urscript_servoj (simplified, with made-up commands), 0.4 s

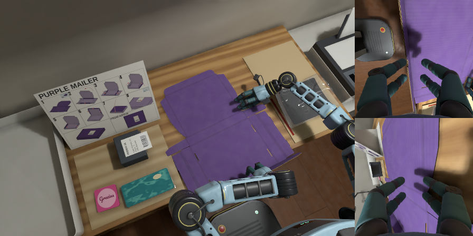R joints 82 31 -86 47 -44 67 -83, 645 -122 36, 12 78 -61, -1 -62 -79, 35, tips 18 -25 131, 19 26 131, -19 26 131, -19 -25 131. L joints 111 21 -92 126 -83 86 104, 325 4 85, 22 0 -98, 98 -1 22, 28, tips 19 22 131, 19 -22 131, -19 -22 131, -19 22 131. Torso joints 544. Base. Camera 320 331 1030, 35 -14 -93, -39 -92 0
right: servoj([1.4347, 0.5355, -1.5028, 0.8203, -0.7706, 1.1780, -1.4463])
right: rq_move(175)
right: set_thumb([0.018, -0.025, 0.131])
right: set_index([0.019, 0.026, 0.131])
right: set_middle([-0.019, 0.026, 0.131])
right: set_ring([-0.019, -0.025, 0.131])
left: servoj([1.9391, 0.3602, -1.6025, 2.1987, -1.4522, 1.5032, 1.8191])
left: rq_move(191)
left: set_thumb([0.019, 0.022, 0.131])
left: set_index([0.019, -0.022, 0.131])
left: set_middle([-0.019, -0.022, 0.131])
left: set_ring([-0.019, 0.022, 0.131])
set_torso([0.544])
set_base([0.000, 0.000, 0.0000])

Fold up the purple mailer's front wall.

right: servoj([1.4339, 0.5346, -1.5029, 0.8186, -0.7706, 1.1778, -1.4475])
right: rq_move(176)
right: set_thumb([0.018, -0.026, 0.131])
right: set_index([0.019, 0.025, 0.131])
right: set_middle([-0.019, 0.025, 0.130])
right: set_ring([-0.019, -0.026, 0.131])
left: servoj([1.9397, 0.3867, -1.6662, 2.1726, -1.6661, 1.4083, 1.5978])
left: rq_move(212)
left: set_thumb([0.019, 0.019, 0.131])
left: set_index([0.019, -0.017, 0.131])
left: set_middle([-0.019, -0.017, 0.130])
left: set_ring([-0.019, 0.017, 0.130])
set_base([0.000, 0.000, -0.0002])
